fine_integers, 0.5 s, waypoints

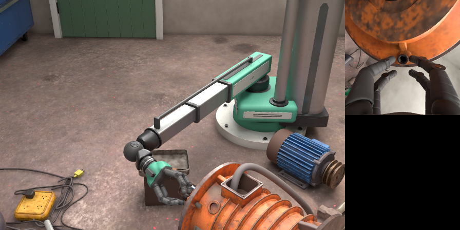R 387 917 293, -71 67 -20, -53 -33 78, 28, tips 18 -22 147, 18 22 146, -18 22 147, -18 -21 146. Camera 349 1907 1184, 6 -86 -51, -100 -6 -1
38710,91720,29286,15703,-17588,-19143,2757,1812,-2198,14661,1842,2159,14600,-1842,2175,14683,-1842,-2134,14641

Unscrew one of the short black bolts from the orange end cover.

39102,91627,27379,3707,-20314,-12437,2807,1806,-2192,14670,1842,2249,14703,-1842,2221,14699,-1842,-2193,14688
